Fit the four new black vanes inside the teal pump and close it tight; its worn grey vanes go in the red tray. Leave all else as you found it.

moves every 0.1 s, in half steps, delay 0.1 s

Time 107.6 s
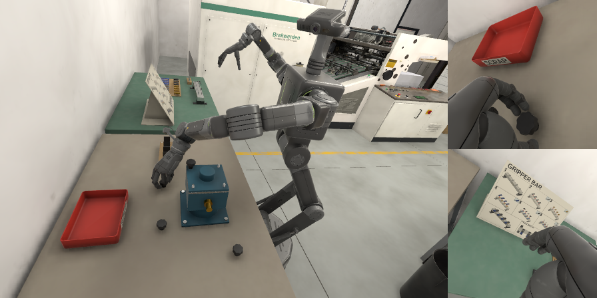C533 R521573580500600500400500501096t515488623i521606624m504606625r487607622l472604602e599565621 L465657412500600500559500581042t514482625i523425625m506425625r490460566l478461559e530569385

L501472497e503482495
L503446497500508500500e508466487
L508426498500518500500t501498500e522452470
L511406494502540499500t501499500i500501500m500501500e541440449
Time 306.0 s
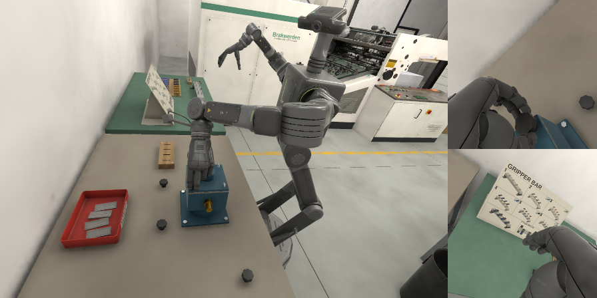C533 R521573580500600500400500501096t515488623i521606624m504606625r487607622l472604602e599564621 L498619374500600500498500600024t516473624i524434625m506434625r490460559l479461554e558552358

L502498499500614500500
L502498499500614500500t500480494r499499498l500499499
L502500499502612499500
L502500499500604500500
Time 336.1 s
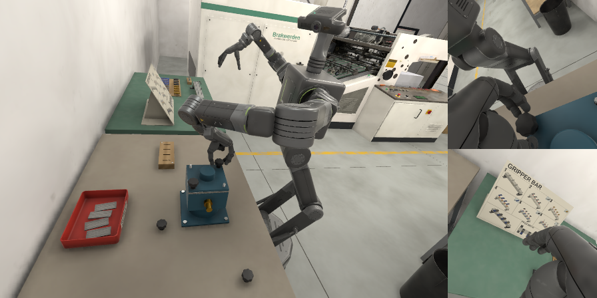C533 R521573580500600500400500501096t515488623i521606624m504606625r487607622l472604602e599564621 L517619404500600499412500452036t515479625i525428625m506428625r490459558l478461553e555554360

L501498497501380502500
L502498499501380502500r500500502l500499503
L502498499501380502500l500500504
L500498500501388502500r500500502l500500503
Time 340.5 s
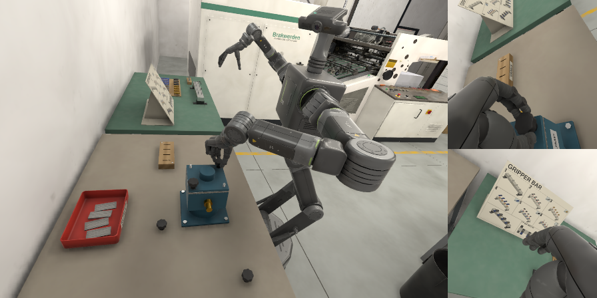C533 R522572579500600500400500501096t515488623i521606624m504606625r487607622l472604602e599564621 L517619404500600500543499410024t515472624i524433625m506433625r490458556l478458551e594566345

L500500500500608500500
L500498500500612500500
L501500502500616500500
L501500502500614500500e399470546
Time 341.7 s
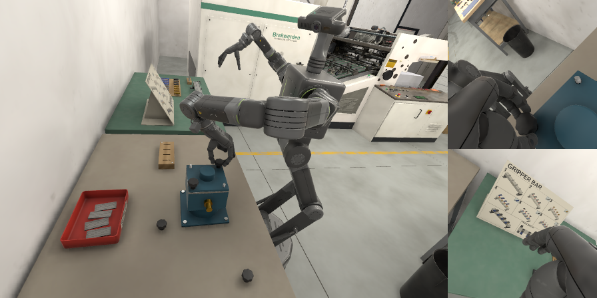C533 R521573580500600500400500501096t515488623i521606624m504606625r487607622l472604602e599564621 L517619405500600500400500501028t516475625i524432625m506432625r490458556l478458551e550552364

L501500497500426500500t499501500i500497500m500497500e532504475
L501500497500392500500t499503499i500497500m500497500
L501498497501382502500e571514453
L501498497501378502500t500503500r500501502l500501501
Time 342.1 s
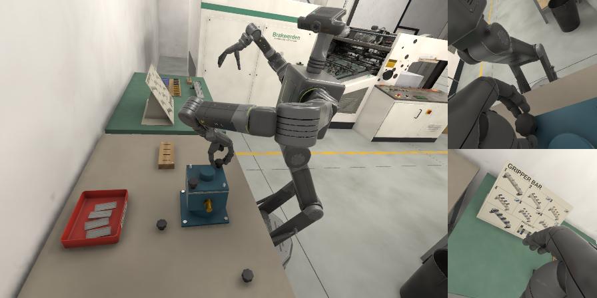C533 R521573580500600500400500501096t515488623i521606624m504606625r487607622l472604602e599564621 L517619404501600499416500445034t514477624i524429625m506429625r490458556l478458551e556553359

L502498499500378500500i500499500r500500504l501502503
L502498499500380500500r500501503l501502506
L500498500501380502500m500499500r500501506l500501504
L500498500501384502500t501494500i500505500m500504500r500501507l500501505
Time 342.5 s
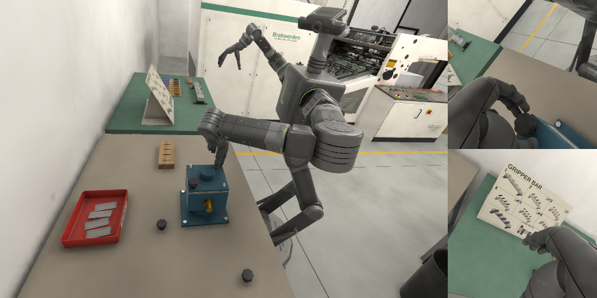C533 R521573579500600500400500501096t515488623i521606624m504606625r487607622l472604602e599564621 L517619404501600499491499400037t514480624i524428625m506428625r490459560l478460555e576559349

L500498500501398502500r500501505
L500498500501406502500t500495500i500505500m500504500
L498498501503438501500t500496500i500499500m500499500
L498498501503476501500t500499500i500499500m500499500
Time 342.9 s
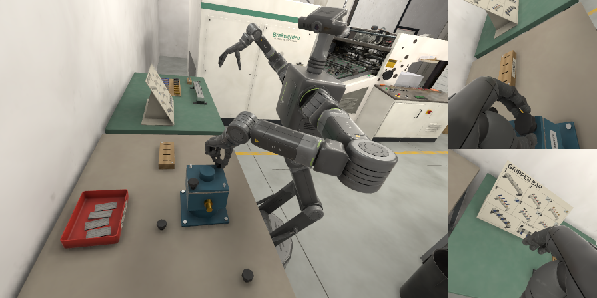C533 R522572580500600500400500501096t515488623i521606624m504606625r487607622l472604602e599564621 L518619404500600500560500420028t515474625i524432626m506431625r490460566l478461559e595567345

Lt501493498i500504499m500504499
Lt502485496i499509498m500508498r500500497l501500498
Lt502479493i499512497m500511496
Lm500509497r500500497l501499497
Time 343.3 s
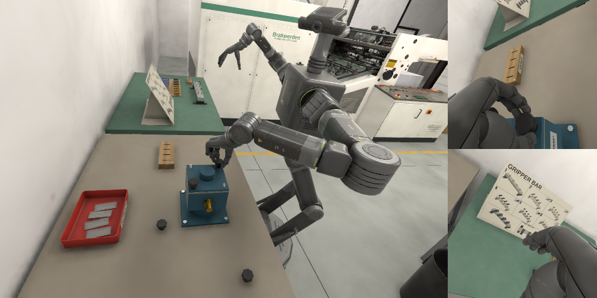C533 R521572579500600500400500501096t515488623i521606624m504606625r487607622l472604602e599564621 L517619404500600501564501423025t515473624i524433625m506432625r490460564l479461558e598568345

Lt502479493m500509497r500500497
L499500503r500500497l501499498
Lr500500497l500500498
L499500503499500498500
Lr500499497l500500498
hold
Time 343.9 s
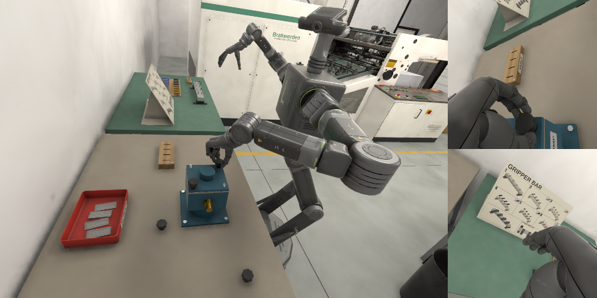C533 R522572579500600500400500501096t515488623i521606624m504606625r487607622l472604602e599564621 L517619404500600501564501423024t515472624i524434625m507433625r490460560l479460554e597568345

L498500501500514500500t503472490i497514496m499512496l500499498
L498500501498548501500t504467487i497516495m499515494r500499498
L498500501498578501500t504466486i497518494m499516494
L498500501499598498500r499499499l500499499
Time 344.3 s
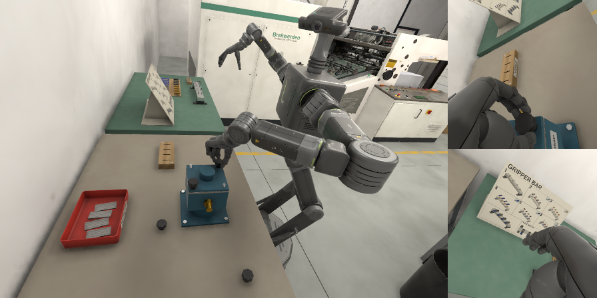C533 R522572579500600500400500501096t515488623i521606624m504606625r487607622l472604602e599564621 L517619404500600500551500414024t515472624i524434625m506433625r490459557l478459552e595566345

L498502501499610498500r499498499e402458522
L499502503500618500500
L501500502500620500500
L501500502500612500500t500466485m500513494
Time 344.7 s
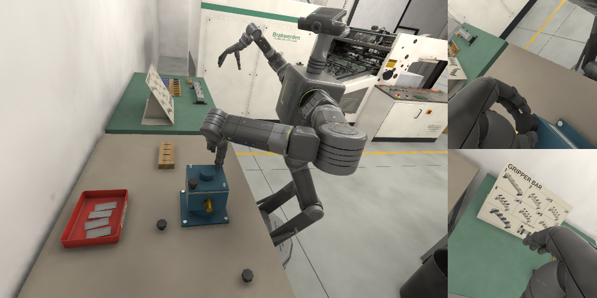C533 R521573579500600500400500501096t515488623i521606624m504606625r487607622l472604602e599565621 L517619404500600500475500403023t518472624i523434625m505435625r490457556l478458551e575559349

L502502499500602500500e419480542
L504500499500592500500t495466486m501511495
L504500499498582501500
L503500497498570501500t491467486e461486529
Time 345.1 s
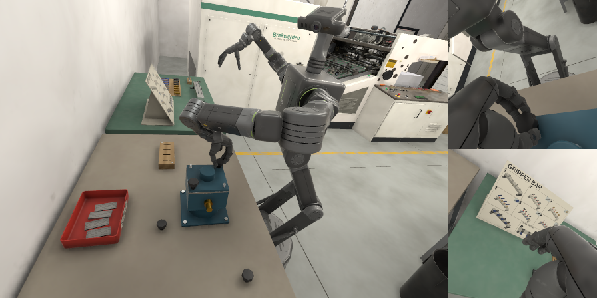C533 R521573580500600500400500501096t515488623i521606624m504606625r487607622l472604602e599564621 L517619405500600500415500448021t523471624i523433625m505437624r490457556l478458551e558555358

L503500497500562500500
L503500495500552500500t487468486i499520494
L503500495500544500500e482490516
L503500495498530501500t484468485m501509496
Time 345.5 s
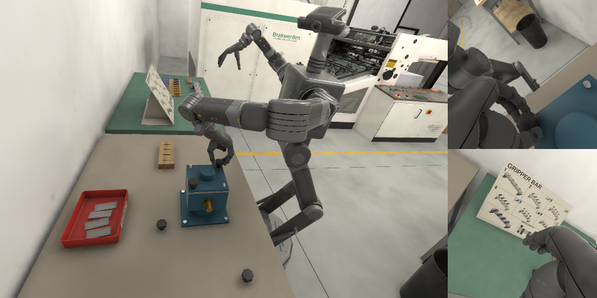C533 R521573580500600500400500501096t515488623i521606624m504606625r487607622l472604602e599564621 L517619405500600500400500490020t526470624i523433625m505438624r490457556l478458551e551553363

Lt483468485i497519493
hold
hold
L501500496501486502500t490477492i499513496m501506497
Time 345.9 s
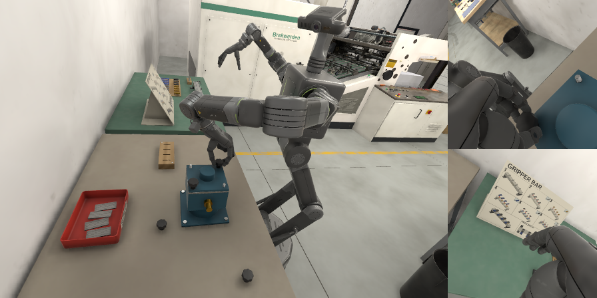C533 R521573580500600500400500501096t515488623i521606624m504606625r487607622l472604602e599564621 L517619405501600499400501502020t526470624i524433625m505437624r490457556l478458551e549552365

L501500496501468502500t497495499i500503500m500502500
L503500495500456500500t500501500i500499500m500500499
L503498497500456500500t501501500i499499500m500499500
L501490497501470502500t502500500i500498500m500499500
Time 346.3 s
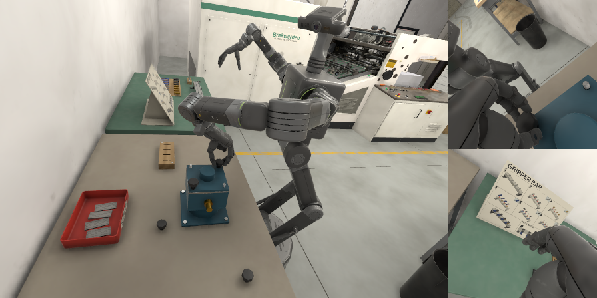C533 R521573580500600500400500501096t515488623i521606624m504606625r487607622l472604602e599564621 L517619405501600500402501482024t524472624i525433626m504436624r490457556l478458551e552553363

L499476496501486502500t501500499i500497500m500498500
L494458494500488500500t498506500i500493500m500493500r500501502l500501501e510482497
L487448485500480500500t495504500i500498500m501496500l500500503e511480496
L470456470500460500500t493507501i500495500m501492501r500502506l501502505e518492490
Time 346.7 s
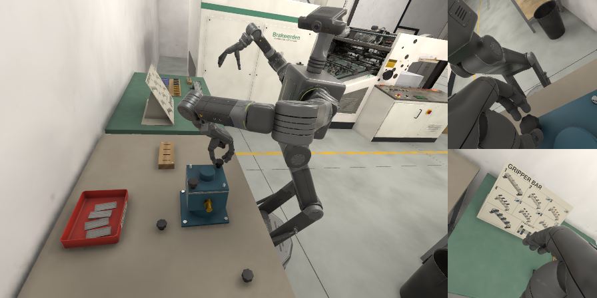C533 R521573580500600500400500501096t515488623i521606624m504606625r487607622l472604602e599564621 L517614404500600500406500466029t525475624i524429626m504432624r490457556l478458551e555552361

L456474453500438500500t493505501i499497500m501495501r500501504l501501503e519500488
L440490437500420500500t495504500l501502504e519504488
L431498427500408500500t497502500m501499500r500500502e519508488
L428504424500402500500t498501500l501501503
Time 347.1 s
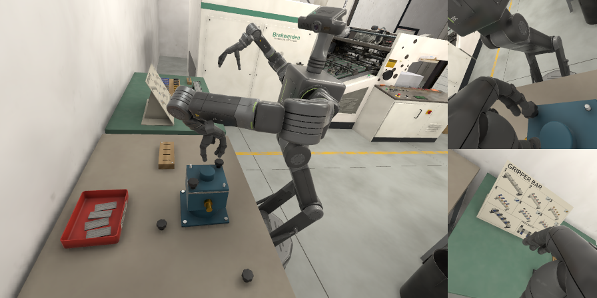C533 R521573580500600500400500501096t515488623i521606624m504606625r487607622l472604602e599564621 L507608395501600500429500430042t517481625i524424626m506425625r490459561l478460556e558551358

L428510424499400503500r500500502
L429528426499402503500r500500502
L429548428498402501500r500500502l500500501
L430574430498404501500
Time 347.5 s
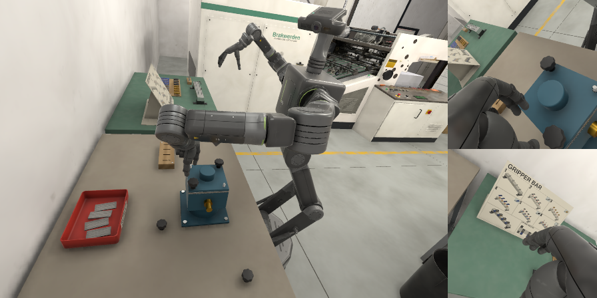C533 R521572579500600500400500501096t515488623i521606624m504606625r487607622l472604602e599564621 L492611379501600500494500400043t515482625i523424626m506425625r490459564l479461559e561555356

L435592432499410503500r500501501
L450602447499430503500r500501501
L463602463499450503500
L480594483499472503500
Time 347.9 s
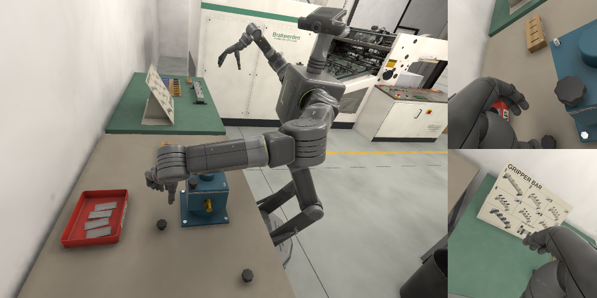C533 R521573579500600500400500501096t515488623i521606624m504606625r487607622l472604602e599564621 L478629364501600501555500416043t515482625i523424626m506425625r490460566l479461560e561563355

L492582496499490503500e492548507
L499558503
L503536501
L501514502
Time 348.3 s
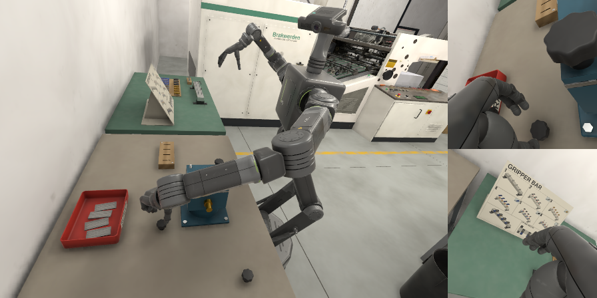C533 R521573579500600500400500501096t515488623i521606624m504606625r487607622l472604602e599564621 L475647362500600501565500424043t515482625i523424626m506425625r490460566l479461560e559572357

hold
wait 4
L502498499
hold
hold
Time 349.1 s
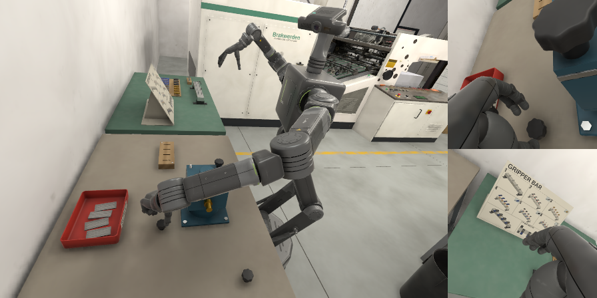C533 R521573579500600500400500501096t515488623i521606624m504606625r487607622l472604602e599564621 L476649362500600500565500424043t515482625i523424626m506425625r490460566l479461560e558573357

hold
L501510502
L500524500
L498530501
L498528501
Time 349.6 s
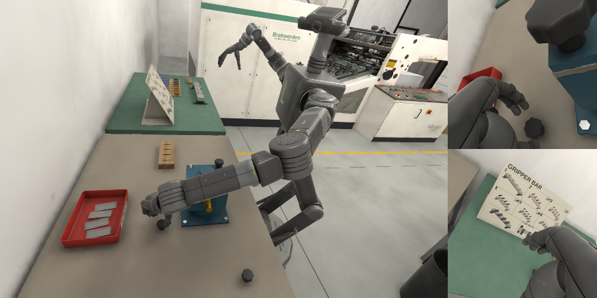C533 R521573580500600500400500501096t515488623i521606624m504606625r487607622l472604602e599564621 L476651362500600500565500424043t515482625i523424626m506425625r490460566l479461560e558574358

L498520501
L500514500t500496500i500504500m500503500
Lt500494500i500506500m500505500
L503502501i500506500
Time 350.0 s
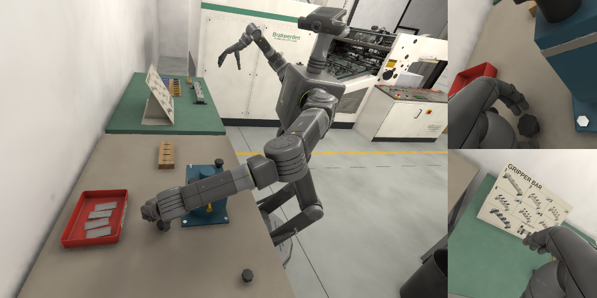C533 R521573579500600500400500501096t515488623i521606624m504606625r487607622l472604602e599564621 L475656362500600500565500424042t515482625i523425626m506425625r490460566l479461560e556577359

Lt500495500i500506500m500505500
Lt500495500i500506500m500505500
Lt500495500i500506500m500505500
L500498500t500499499i500502499m500505500
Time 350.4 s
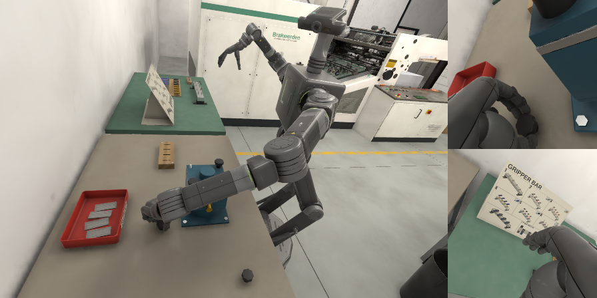C533 R521573579500600500400500501096t515488623i521606624m504606625r487607622l472604602e599564621 L475657362500600500565500424028t515475625i523433626m506432625r490460566l479461560e556577359

L500496500t500494498i500503499m500501499
L500492500t501485496i499507498m500504498r500499498l500499498
L500484500t502477493i499510497m500508496r500500497l501500497
L503476501t502477493i499511496m499510496r500500497l501499497
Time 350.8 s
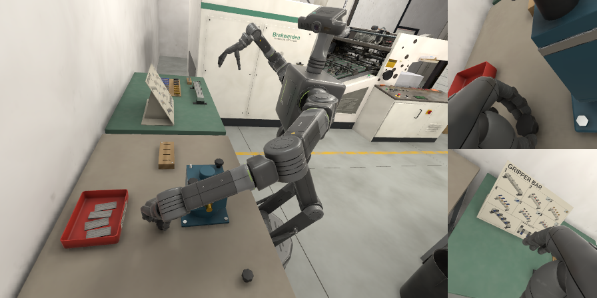C533 R521573579500600500400500501096t515488623i521606624m504606625r487607622l472604602e599564621 L475656362500600500565500424026t515474624i524434625m506433625r490460565l478461559e556577359

L503472501t502479494i498512497r500500497l501499497
L500472500r500500497
L500478500r500500497l500500498
L500484500r500499497l500500498
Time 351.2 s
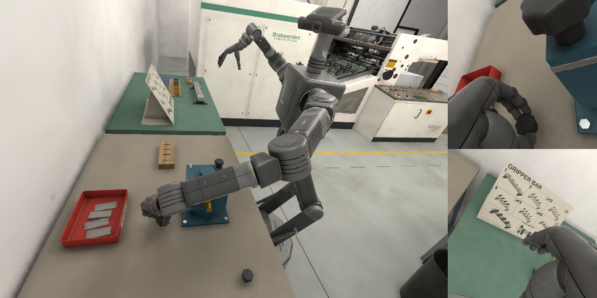C533 R521573579500600500400500501096t515488623i521606624m504606625r487607622l472604602e599564621 L475651362500600500565500424024t515473624i524435626m506434625r490460561l479460555e558575358

L500492500499500498500
Lr500499497l500499498
hold
hold
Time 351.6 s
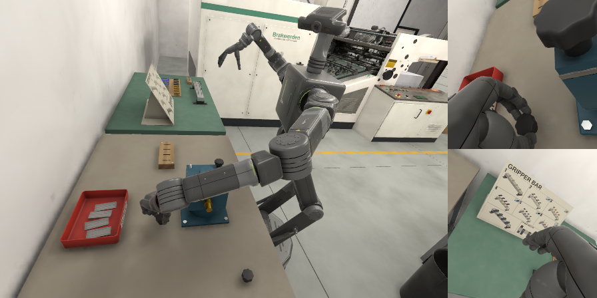C533 R521573579500600500400500501096t515488623i521606624m504606625r487607622l472604602e599564621 L475649362501600500565500424024t515473624i523435626m505434625r490459558l478460553e558574357

L501484502i499512496r500499499l500499499
L503468501
L503440501501498502500
L504416501500494500500
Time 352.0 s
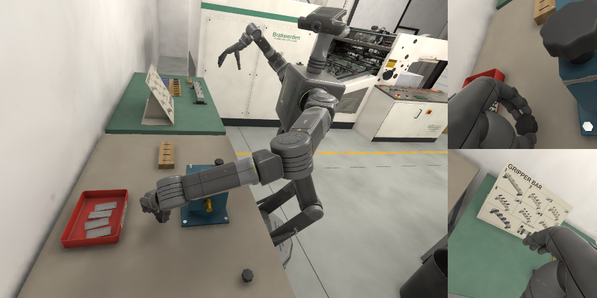C533 R521573579500600500400500501096t515488623i521606624m504606625r487607622l472604602e599564621 L475646362501600500565500424024t515473624i524435626m505434625r490458556l478458551e559572357

L514398506500476500500
L526392511500458500500
L537404511500444500500
L540418515500436500500
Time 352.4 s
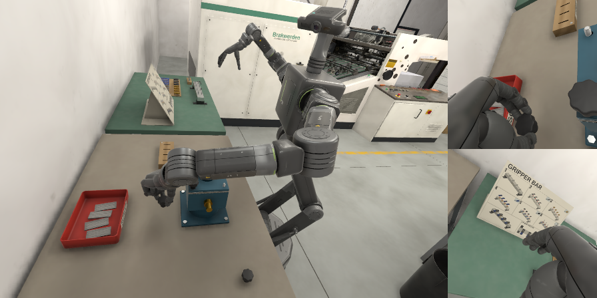C533 R521573579500600500400500501096t515488623i521606624m504606625r487607622l472604602e599564621 L478626363500600500577500436024t515473624i524435625m505434625r490458556l478458551e570564351

L541428518502432499500
L540440519502430499500
L541450518499426498500
L541458518499422498500
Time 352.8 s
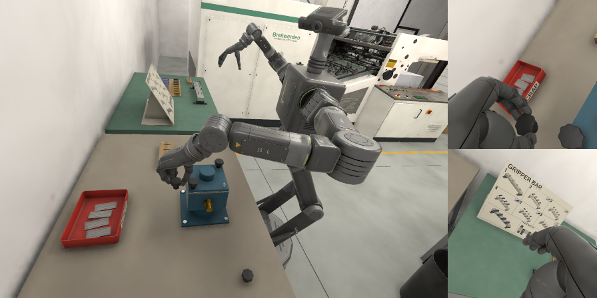C533 R522572579500600500400500501096t515488623i521606624m504606625r487607622l472604602e599564621 L487610366500600500598500480024t515473624i524435625m505434625r490458556l478458551e587563346

L543472518500416500500
L548486519500412500500
L553494521500406500500
L558498524501398497500e459476509
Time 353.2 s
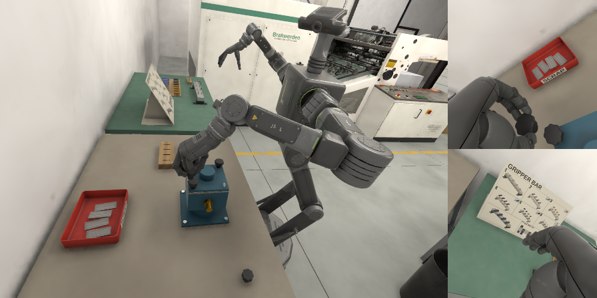C533 R521573580500600500400500501096t515488623i521606624m504606625r487607622l472604602e599564621 L497604370499600500591501540024t515473624i524435625m505434625r490458556l478458551e591564346

L560502525501392497500e441466512
L560502523499392496500e430464518
L555502521499404496500e433472521
L544502520501422496500e451468517
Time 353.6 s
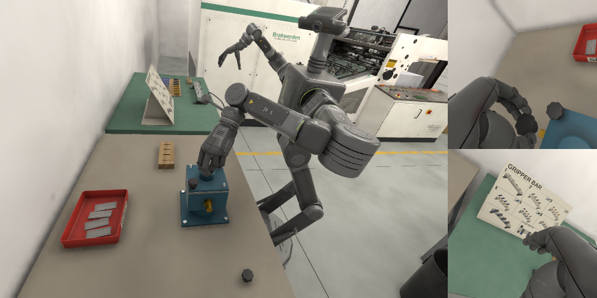C533 R521573580500600500400500501096t515488623i521606624m504606625r487607622l472604602e599564621 L510604375498600500537500593024t515473624i524435625m505434625r490458556l478458551e581558348

L539504517501432496500e462448520
L535510512501438496500e471448520
L535524510501444496500e474470517
L526536509501458496500e480494509
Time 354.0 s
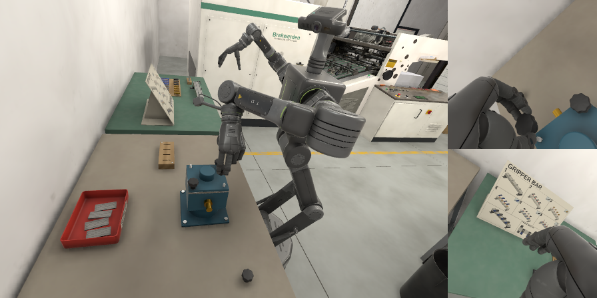C533 R521573580500600500400500501096t515488623i521606624m504606625r487607622l472604602e599564621 L519605378499600500485500599024t515473624i524435625m505434625r490458556l478458551e573550352

L511538503501478497500e487504504
L502526499
L500510500500498500500
hold
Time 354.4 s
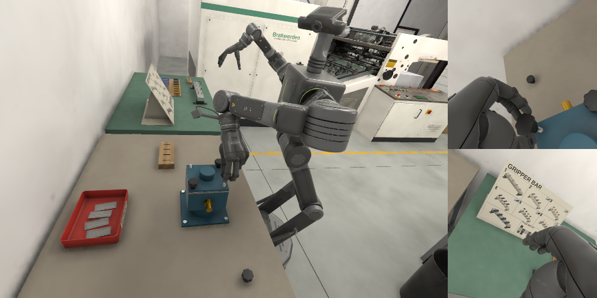C533 R521573580500600500400500501096t515488623i521606624m504606625r487607622l472604602e599564621 L522612379500600500466500594024t515473624i524435625m505434625r490458556l478458551e570549353

hold
hold
L500506500
L499514498500502500500
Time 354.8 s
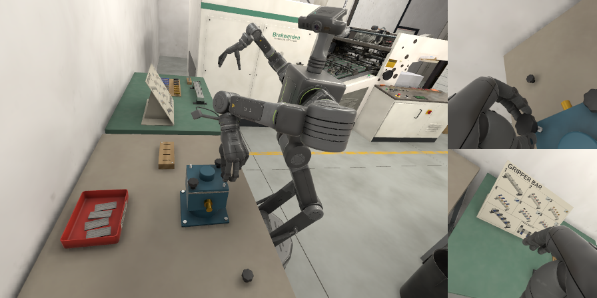C533 R521573580500600500400500501096t515488623i521606624m504606625r487607622l472604602e599564621 L522612380500600500465500594024t515473624i524435625m505434625r490458556l478458551e570549353

L499514498
L502512499
L500510500
L500510500
